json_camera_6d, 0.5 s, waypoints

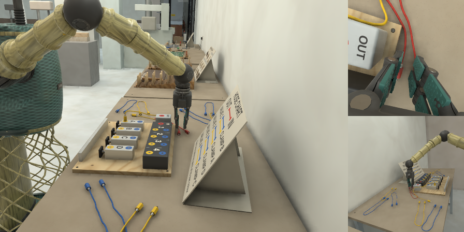R 33 31 1292, -3 91 42, 100 4 -2, 22. Base. Camera 501, 3 -94 -33
{"arm": {"position": [0.033, 0.031, 1.292], "rotation": [0.033, -0.415, 0.909, 0.999, 0.043, -0.016], "gripper": 0.022}, "base": [0.000, 0.000, 0.000]}

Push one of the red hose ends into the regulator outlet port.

{"arm": {"position": [0.031, 0.057, 1.299], "rotation": [0.036, -0.442, 0.896, 0.999, 0.043, -0.019], "gripper": 0.008}, "base": [0.000, 0.000, 0.000]}
